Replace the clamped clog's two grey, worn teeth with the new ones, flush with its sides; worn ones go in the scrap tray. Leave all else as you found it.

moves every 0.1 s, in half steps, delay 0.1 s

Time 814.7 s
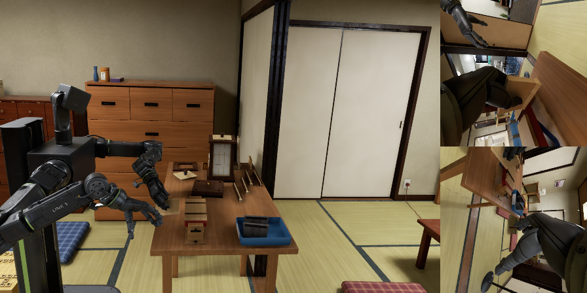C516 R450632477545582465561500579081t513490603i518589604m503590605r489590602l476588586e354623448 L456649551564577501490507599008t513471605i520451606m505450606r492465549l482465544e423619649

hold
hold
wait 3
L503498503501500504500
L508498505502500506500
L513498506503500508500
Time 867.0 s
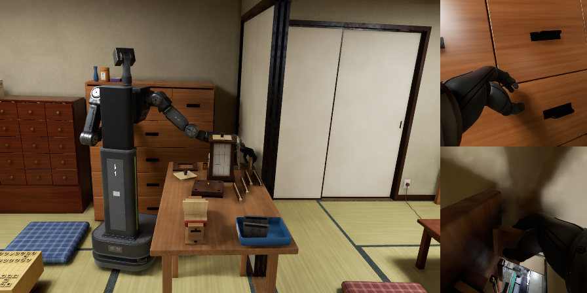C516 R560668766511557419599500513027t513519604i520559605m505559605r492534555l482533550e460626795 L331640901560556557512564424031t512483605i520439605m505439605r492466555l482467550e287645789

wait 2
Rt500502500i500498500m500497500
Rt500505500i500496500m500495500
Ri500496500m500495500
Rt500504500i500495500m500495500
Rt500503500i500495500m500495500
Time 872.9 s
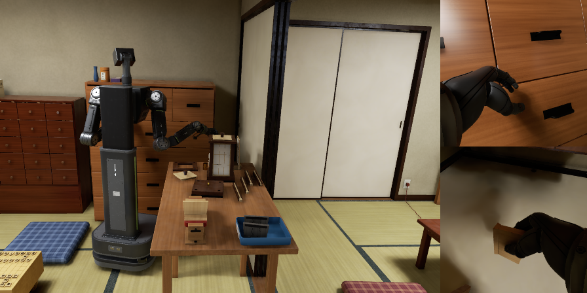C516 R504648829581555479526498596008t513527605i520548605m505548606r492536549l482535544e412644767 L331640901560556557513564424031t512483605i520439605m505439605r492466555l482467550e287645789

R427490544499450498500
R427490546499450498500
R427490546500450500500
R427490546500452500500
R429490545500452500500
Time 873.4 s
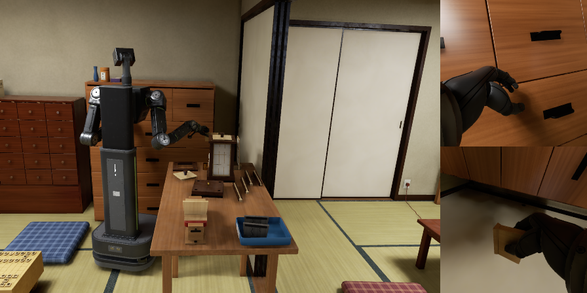C516 R488645840584554509491498600008t513527605i520548605m505548606r492536549l482535544e415635753 L331640901560556557513564424031t512483605i520439605m505439605r492466555l482467550e287645789

R429490545500452500500
R429488545500450500500
R429490545500450500500
R430490547500452500500e574444486
R430490547499452498500e578446497
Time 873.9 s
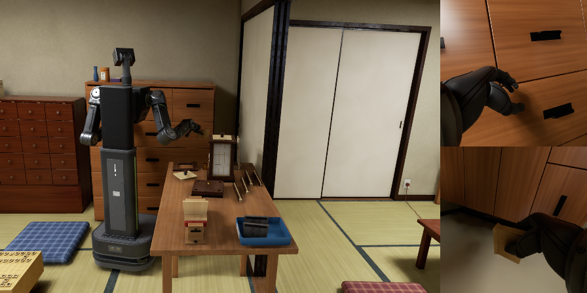C516 R472643851576553537456499590008t513527605i520548605m505548605r492536549l482535544e426623744 L331640901560556557513564424031t512483605i520439605m505439605r492466555l482467550e287645789

R430488547499452498500e586444507
R430490547500450500500e595440516
R433490548500450500500e600436527
R433490548500450500500e598440541
R433490548499452498500e589450550
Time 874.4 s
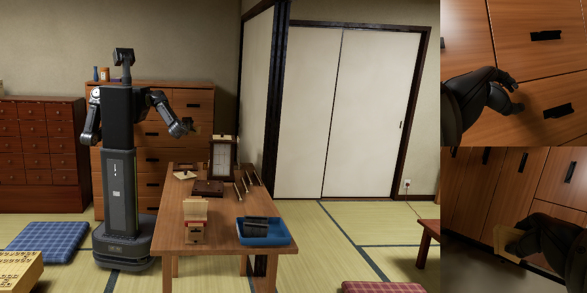C516 R457641862558553562428499569008t513527605i520548605m505548605r492536549l482535544e444612746 L331640901560556557512564424031t512483605i520439605m505439605r492466555l482467550e287645789

R431490549499452498500e582460559
R433488548500454500500e573468565
R444490540500460500500e556478560
R456492531500468500500e541486549
R465492526500474500500e535486543
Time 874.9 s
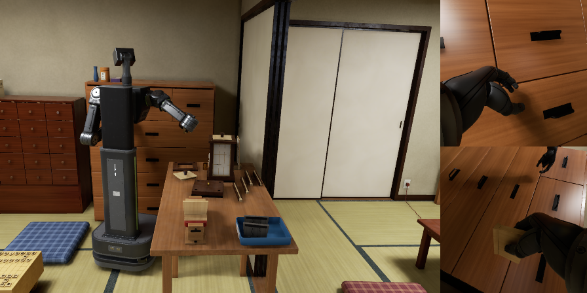C516 R442639872535552578409500541008t513527605i520548605m505548605r492536549l482535544e460604758 L331640901560556557512564424031t512483605i520439605m505439605r492466555l482467550e287645789

R468492523500478500500t500505498m500498499
R472494521500480500500r500499501l501499501e529486538
R473494519500482500500e519496534
R480496514500486500500i500498500m500497499e510504522
Re504504511
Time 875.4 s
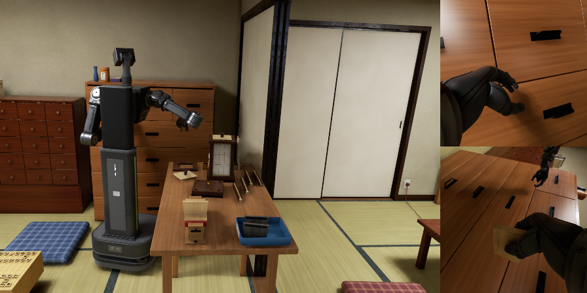C516 R435638878521553582403500525009t513527604i520548605m505548606r492535550l482534545e467602767 L331640901560556557512564424031t512483605i520439605m505439605r492466555l482467550e287645789

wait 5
R497500499
hold
hold
hold
B497500498
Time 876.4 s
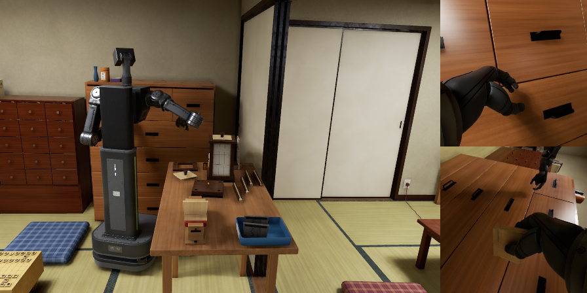C516 R434637879518552583402500521009t513527604i521549606m505548606r492535550l482534545e467602768 L331640901560556557512564424031t512483605i520439605m505439605r492466555l482467550e287645789

B489500493
R499498496 B477500485
Rt500505499i499497498l500500501 B465500476
B454500469
B446500463
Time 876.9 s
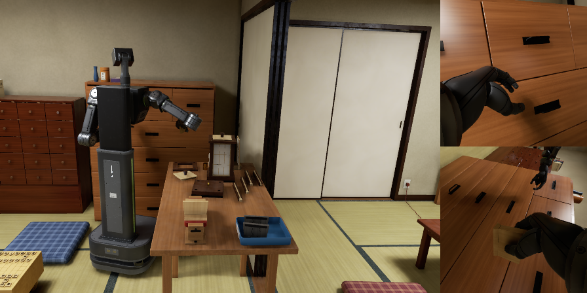C516 R436638864523553582404500527009t513527604i520548605m505548606r492535550l482534546e464602754 L335640891563556554508564424031t512483605i520439605m505439605r492466555l482467550e285645782

B439500458
B435501455
B433501454
B434501455
B437501457
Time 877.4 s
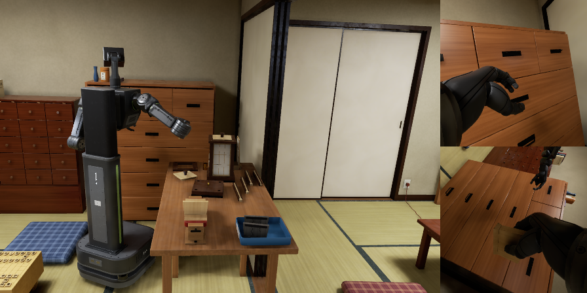C516 R440638816535552577409500541009t513527604i520548605m505548606r492535550l482534546e451602706 L344640859571556543496564423031t512483605i520439605m505439605r492466555l482467550e278645761

B443501461
B450501465
B459500472
B470500479
B482500488
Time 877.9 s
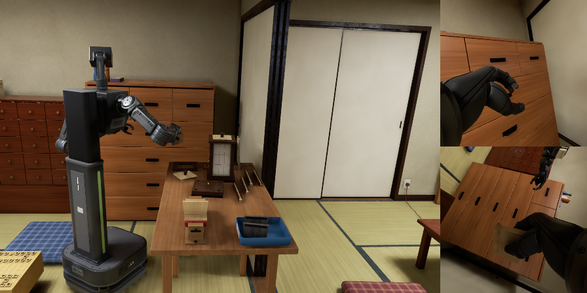C516 R436637777545552572415500553009t513527604i520548605m505548606r492535550l482534546e432602664 L347640832576556534487564425031t512483605i520439605m505439605r492466555l482467550e268645743

B493499494
B498496493
B497492485
B494486475
B491481465
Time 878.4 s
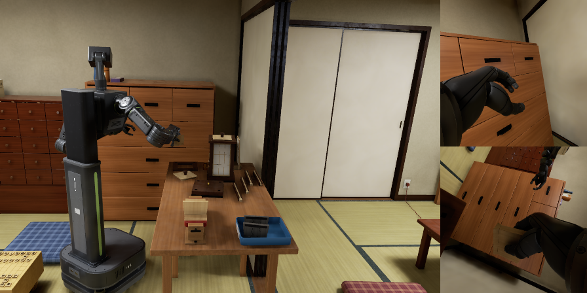C516 R439638769548553570417501556009t513527604i520548605m505548606r492535550l482534546e428602655 L352641828577556530483564425031t512483605i520439605m505439605r492466555l482467550e268645740

Rt501506499i500498500m500496498 B488476456
B485471448
B483467441
B482464434
B480462428
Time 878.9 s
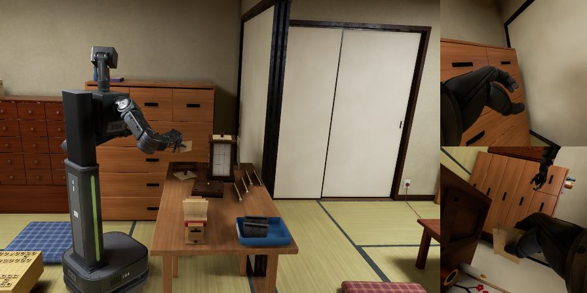C516 R454638733560553560429500571009t513527605i521548605m506548605r492535550l482534546e423602626 L379640807581556516470564429031t512483605i520439605m505439605r492466555l482467550e280645736

B479459423
B477458420
B477456418
B476456417
R496498501499500498500 B476455417
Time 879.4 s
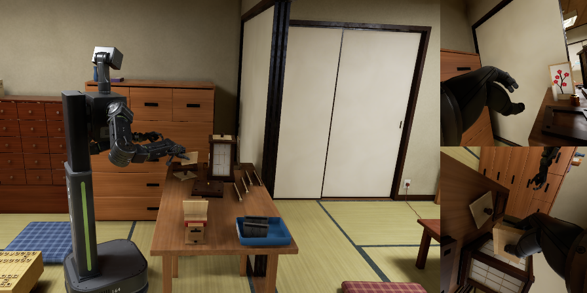C516 R464638673575553540452500588009t513527605i521548605m506548605r492535550l482534546e404602580 L413640765583556492451564441031t512483605i520439605m505439605r492466555l482467550e297645727

B477456418
B478458420
B479460424
R497498503 B480462430
B482465436
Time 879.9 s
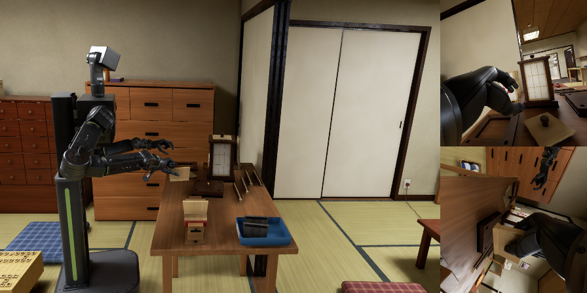C516 R456638613584552517480501598009t513527605i521548605m506548605r492535550l482534546e372602540 L434640715577556468436564458031t512483605i520439605m505439605r492466555l482467550e312645712

B484469442
B486473449
B489477458
B492482467
B494487477
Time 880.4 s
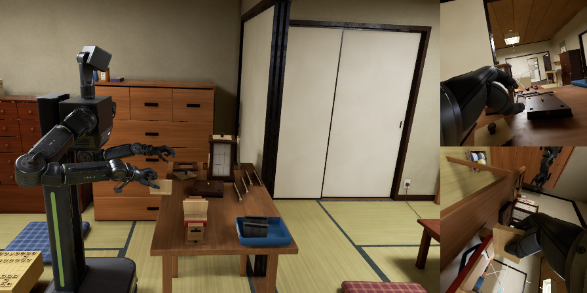C516 R441638576585552501499501600009t513527605i521548605m506548605r492535550l482534546e343602519 L439640681569556455429564471031t512483605i520439605m505439605r492466555l482467550e320645699

B496493487
hold
hold
hold
hold
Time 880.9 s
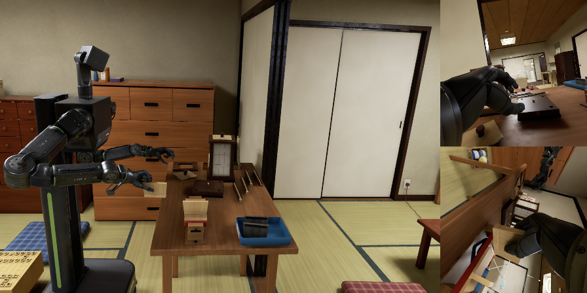C516 R438637570585552498502501600009t513527605i521548605m506548605r492535550l482534546e336602515 L440640675568556452428564473031t512483605i520439605m505439605r492466555l482467550e321645697

hold
hold
hold
hold
R521514518499488498500
R542530532499476496500e582488480
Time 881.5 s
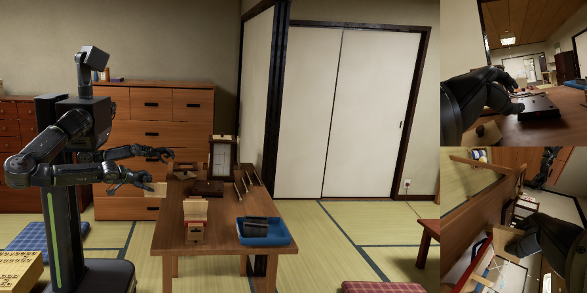C516 R438638570585552498502501600009t513527605i521548605m506548605r492535550l482534546e336602515 L440640675568556452428564473031t512483605i520439605m505439605r492466555l482467550e321645696

R559544534499472496500e596510490
R564550530497476497500i499497499m499497499e577548512
R557548522497484499500t500507498l500500499e557566526
R545542518499490498500t500508498r500500499e541564530
R528528511m500496498e525542521
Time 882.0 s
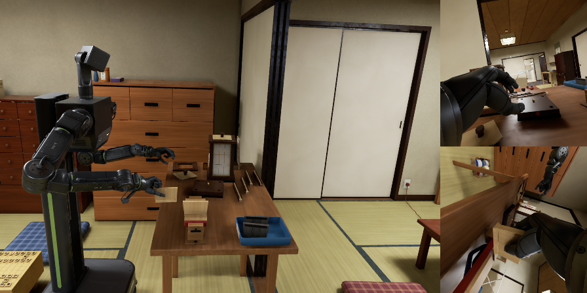C516 R449647576586551511486502599009t513527605i520548605m505548606r492535550l482534546e352607515 L440640675568556452428564473031t512483605i520439605m505439605r492466555l482467550e321645696

Rl500501499e510520511
Rt500506498
Rt500505498m500497498
Rr500500501l501500501
Rm500498499
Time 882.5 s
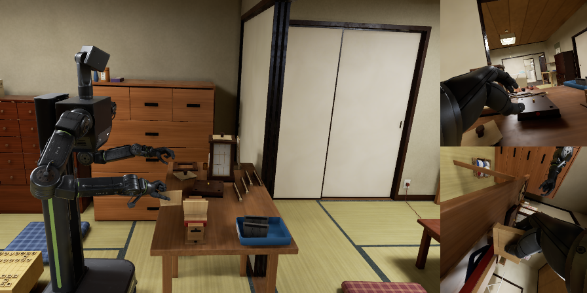C516 R453650577586550513484502599009t513527604i520548605m505547605r492535549l482535544e355613518 L440640675568556452428564473031t512483605i520439605m505439605r492466555l482467550e321645696

Rt500506499
hold
hold
R503498503499500503500
R508498505
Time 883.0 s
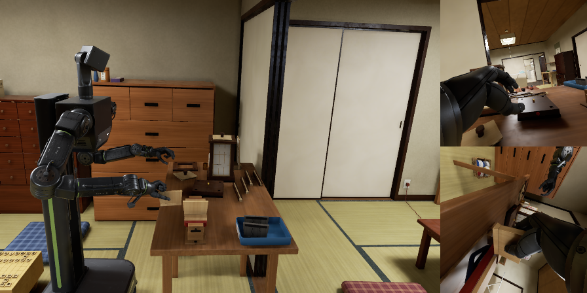C516 R453650577586550513484502599009t513527605i520548605m505548605r492535550l482534545e355613518 L440640675568556452428564473031t512483605i520439605m505439605r492466555l482467550e321645696

R513498506
R514498508501500502500
R508498505
hold
hold
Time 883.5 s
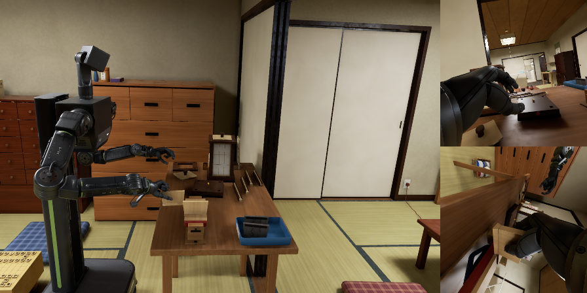C516 R455650578585552513484502599009t513527605i520548605m505548605r492535550l482534545e357614519 L440640675568556452428564473031t512483605i520439605m505439605r492466555l482467550e321645696

hold
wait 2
R501498502501504497500
R503498503503506497500
R508500504503506497500
R510500505
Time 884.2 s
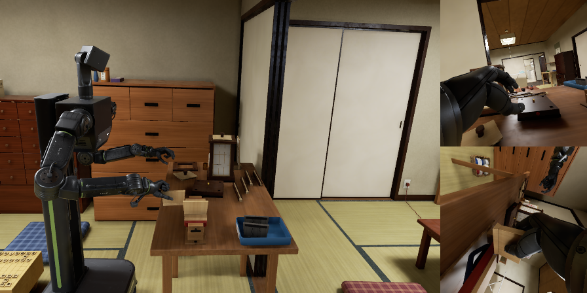C516 R456650578585551511486501599009t513527605i520548605m505548605r492535550l482534545e357614519 L440640675568556452428564473031t512483605i520439605m505439605r492466555l482467550e321645696

R512498504
R511498502
R511496502
R511496502499500503500
R512496504
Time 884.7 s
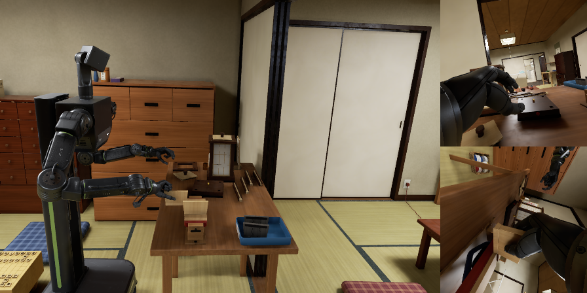C516 R459650578586550511487500599009t513527605i520548605m506548605r492535550l482534545e359616520 L440640675568556452428564473031t512483605i520439605m505439605r492466555l482467550e321645696

R511496502
R507498502
hold
hold
R499498503
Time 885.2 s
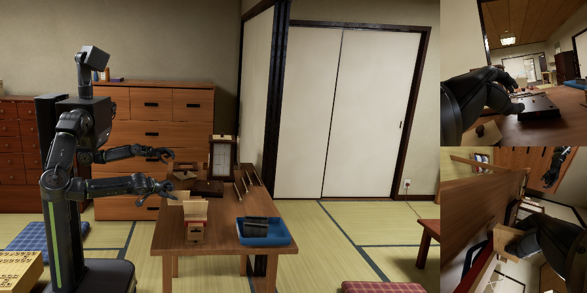C516 R461650578585551511487501599009t513527605i520548605m506548605r492535550l482534545e361616521 L440640675568556452428564473031t512483605i520439605m505439605r492466555l482467550e321645696

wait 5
R496498501
hold
hold
hold
Rt500505499i500499500
Rt500502500m500499500
Rt500499500i500501500m500501500
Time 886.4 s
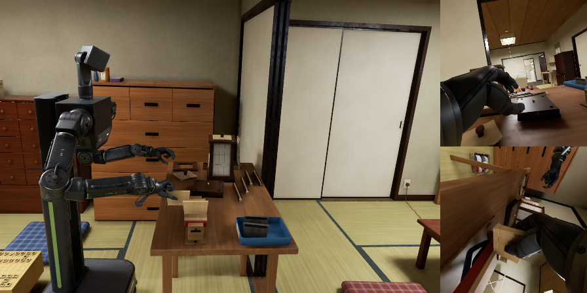C516 R461650578585551511487501599009t513526605i520548606m506548605r492535550l482534545e361616521 L440640675568556452428564473031t512483605i520439605m505439605r492466555l482467550e321645696

Rt500499500i500501500m500502500
Rt500498500i500502500m500502500
Rt500497500i500503500m500503500
Rt500495500i500507500m500507500r500500501l500500501
Rt500492500i500510500m500511500r500499502l500499502
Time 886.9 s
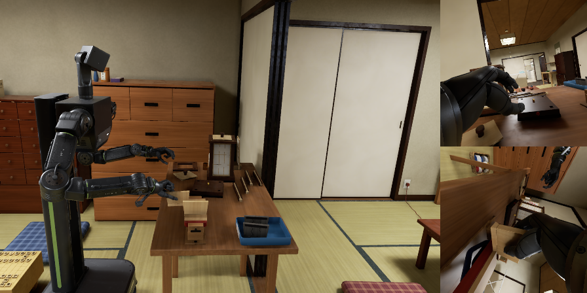C516 R461650578585551511487501599015t513523605i520551606m506551606r492535550l482534546e361616521 L440640675568556452428564473031t512483605i520439605m505439605r492466555l482467550e321645696

Rt500495500r500499504
Rl500499502
Rl500499502
Rr500500501
Rr500500501l500500501
Rl500500501
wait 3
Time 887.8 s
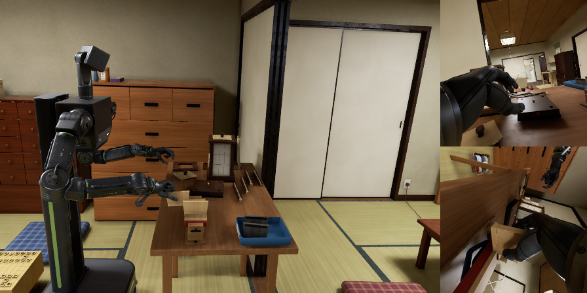C516 R461650578585551511487501599031t513517605i520561606m506561606r492534555l482533550e361616521 L440640675568556452428564473031t512483605i520439605m505439605r492466555l482467550e321645696

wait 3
R466496500
R434498495
R415516484500504500500
R422536473501508497500
R450548469501510497500
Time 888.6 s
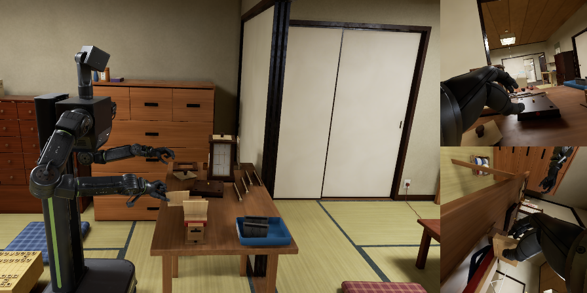C516 R450651577585551510488501599031t513517605i520561606m506562606r492534555l482533550e354612518 L440640675568556452428564473031t512483605i520439605m505439605r492466555l482467550e321645696

R479548472501508497500
R506534483
R521520492
R528504500500502500500
R527498503e527502498
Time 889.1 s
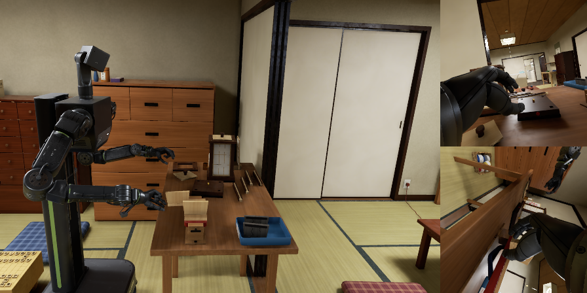C516 R449659572586550507493500600031t513517605i520561606m506562606r492534555l482533550e347616521 L440640675568556452428564473031t512483605i520439605m505439605r492466555l482467550e321645696

R525494506
R531494503
R537494503
R548494502m499505503
R551500505m498506504
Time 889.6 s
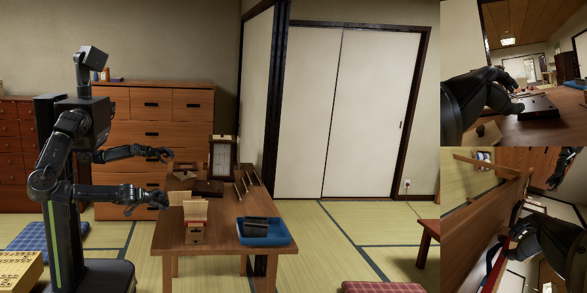C516 R453658572586550507493500600028t513517605i520561606m506556602r492534555l482533550e351617521 L439640674568556452428564473031t512483605i520439605m505439605r492466555l482467550e321645696

R554498501m499509506
R552500502m498509506
R561500499m498511508
R556502501m498510506
R558500500m498513507
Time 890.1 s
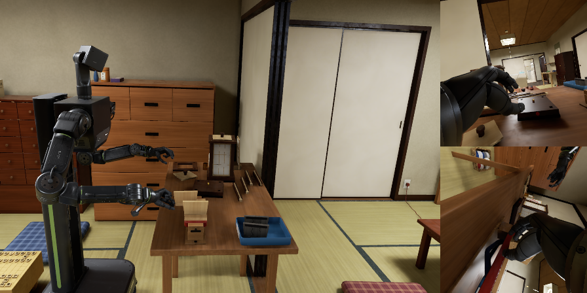C516 R459658573586550507492500600029t513517605i520561606m506557603r492534555l482533550e357620523 L439640675568556452428564473031t512483605i520439605m505439605r492466555l482467550e321645696

R547500500m497513507
Rm497514507
Rm497512505
R519502499
Rm497514506
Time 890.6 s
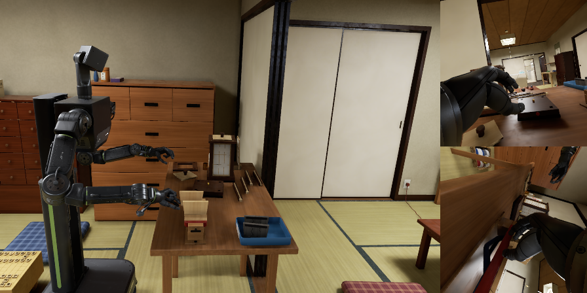C516 R464658573586550507492500600030t513518605i520561606m505559604r492534555l482533550e361622525 L439640675568556452428564473031t512483605i520439605m505439605r492466555l482467550e321645696

Rm498514505
Rm498515505
hold
R528504500m498516505
R535504502
R543504501m498516505
R546504502m497517505
hold
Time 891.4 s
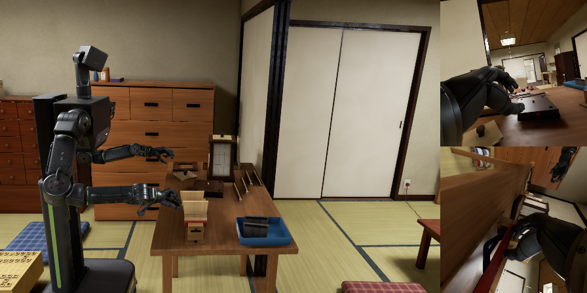C516 R465658574586550507492500600030t513518605i520561606m505559605r492534555l482533550e363623526 L439640675568556452428564473031t512483605i520439605m505439605r492466555l482467550e321645696

R530504502m497517505
Rm498513503
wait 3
R520504501m499513504
R522504501
hold
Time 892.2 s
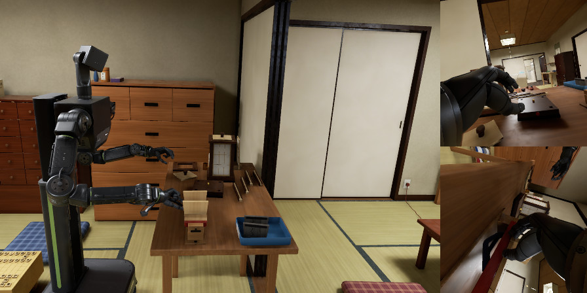C516 R468658574586550508492499600031t513517605i520561606m506562605r492534555l482533550e364624527 L439640675568556452428564473031t512483605i520439605m505439605r492466555l482467550e321645696

Rm498512504
hold
hold
R522506502
hold
hold
R523506500
Rm497513504
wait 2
R513504500
R504504500
R499504498m497512505
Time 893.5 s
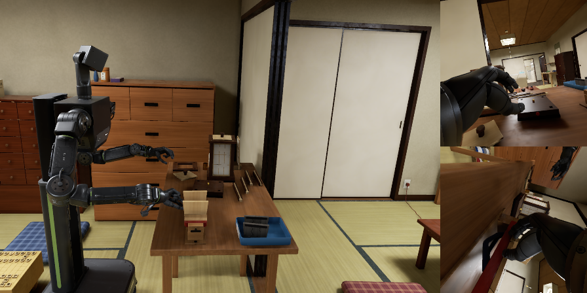C516 R468658574587550508492500600031t513517605i520561606m505562605r492534555l482533550e365624527 L439640675568556452428564473031t512483605i520439605m505439605r492466555l482467550e321645696

R497504499
hold
R503504501m499510503
R509504501m501509502
R514504503
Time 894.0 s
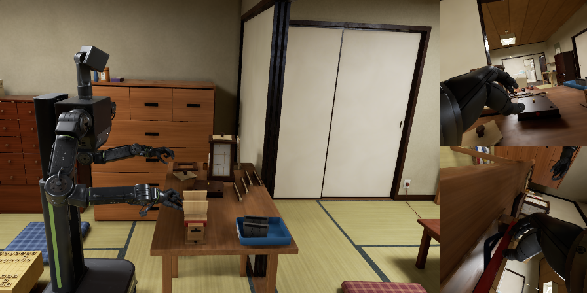C516 R467658573587550507493499600032t513517605i520561606m503564607r492534555l482533550e363623526 L439640675568556452428564473031t512483605i520439605m505439605r492466555l482467550e321645696

R518504504m501508502
R522504502m501507502
R522506502m501507502
R523506500
Rm500507502
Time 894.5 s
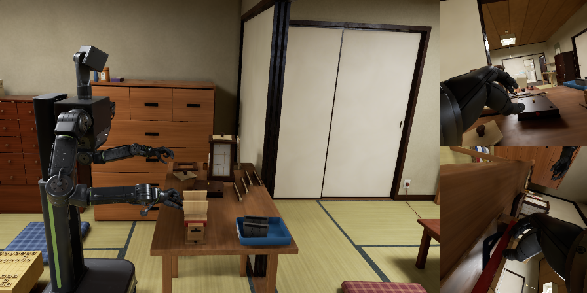C516 R468658573587549507492499600032t513517605i520561606m506563605r492534555l482533550e364624527 L439640675568556452428564473031t512483605i520439605m505439605r492466555l482467550e321645696

Rm499507503
Rm499506503
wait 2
R519506499m498505504
hold
R521506499
R521506499
Rm497505505
hold
Rm497505505
hold
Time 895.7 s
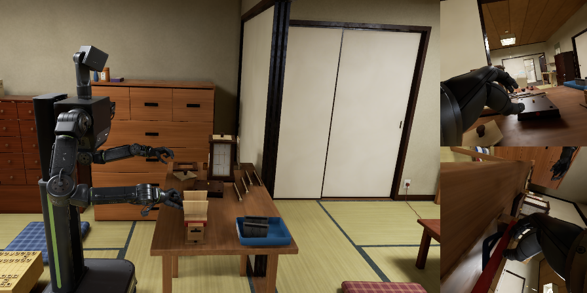C516 R468658574586550508491500600031t513517605i520561606m505561605r492534555l482533550e365624527 L439640675568556452428564473031t512483605i520439605m505439605r492466555l482467550e321645696

hold
R504502500e498488490 Lt500505500i500494500m500494500
R488496502499504503500e489478481 Lt500511500i500489500m500488500
R481486507497504510500 Lt500516500i500484500m500484500
R480474514499502520500 Lt500518500i500483500m500483500
R482458520498502530500m500502500 Lt500518499i500486500m500483500
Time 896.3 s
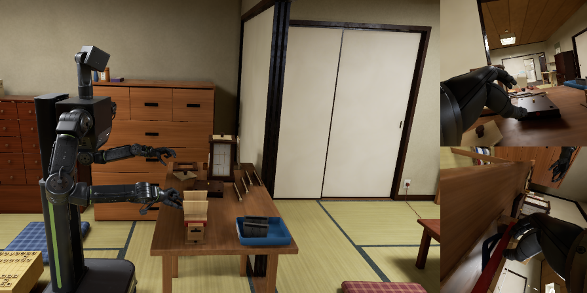C516 R467657574585552506493500600033t513517605i520561606m503566609r492534555l482533550e364621524 L440640675568556452428564473058t512496605i520425606m505425605r492466555l482467550e321645696

R484450521499500537500m502496497 Li500491499m500488500
R485444518497500539500t500495500i500506500m502501497 Li500494499
R482442515497500537500t500489500i500512500m501507497
R475442507498500529500t500484500i500516500m500514499
R468446499498500518500t500482499i500517499m500516499
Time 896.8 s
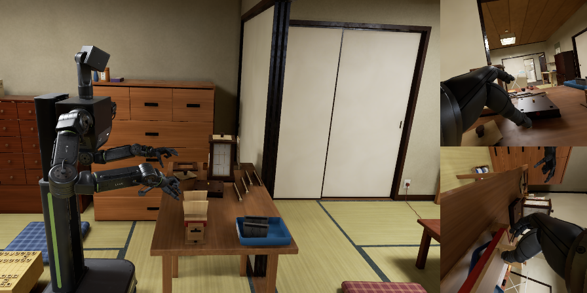C516 R463647578568573505493500600046t513510605i520569606m505569606r492534555l482533550e370611519 L440640675568556452428564473081t512510603i520413605m506411605r492466555l482467550e321645696

R462450490499500509500t500482498i499514499m500517499
R459452487m500512499
R458454486i500506499m500507500
R461458487i500504499
R474470493
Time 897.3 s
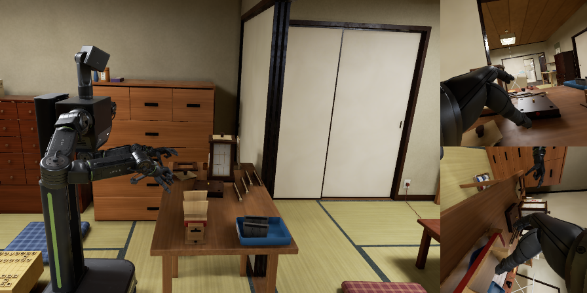C516 R454636575564577504493500600081t512490603i520587604m505589605r492534555l482533550e367600514 L440640675568556452428564473081t512510603i520412605m506411605r492466555l482467550e321645696

Ri500501500
R496494501
hold
hold
hold
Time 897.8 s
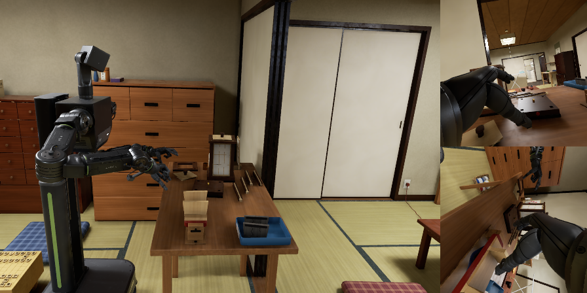C516 R452633574564577504493500600081t512490603i520589604m505590605r492534555l482533550e365594511 L440640675568556452428564473081t512510603i520412605m506411605r492466555l482467550e321645696

hold
hold
hold
hold
hold
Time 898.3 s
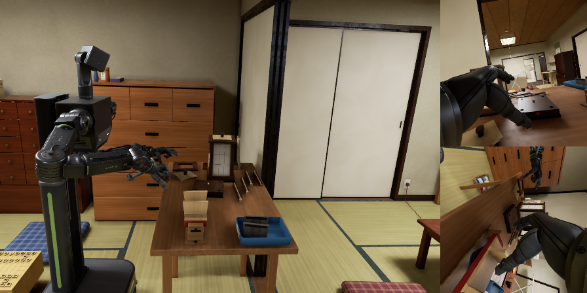C516 R452633574564577504493500600081t512490603i520589604m505590605r492534555l482533550e365594511 L440640675568556452428564473081t512510603i520412605m506411605r492466555l482467550e321645696

hold
hold
hold
hold
hold
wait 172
done
